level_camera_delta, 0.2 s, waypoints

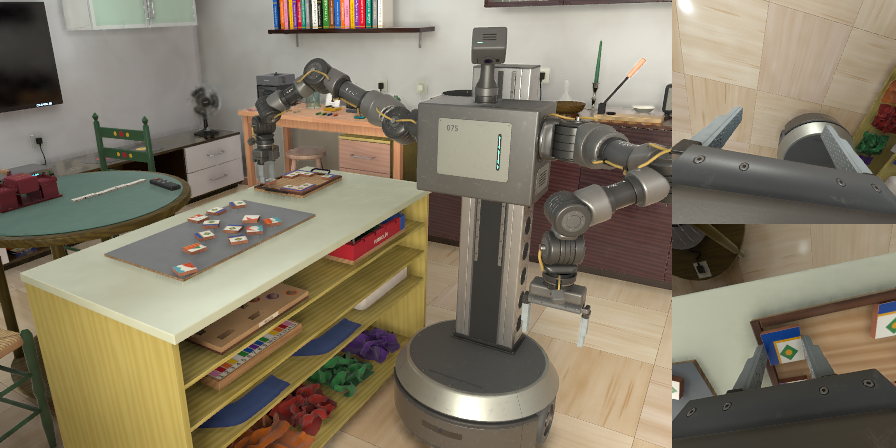R -281 588 2140, 0 100 0, 52 0 86, 49. L 467 689 1128, 0 100 0, -83 0 56, 110. Base. Camera 1375, -1 34 94, 100 3 0

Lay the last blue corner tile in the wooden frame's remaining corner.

R501504499500500500490 L500500500 B500500500
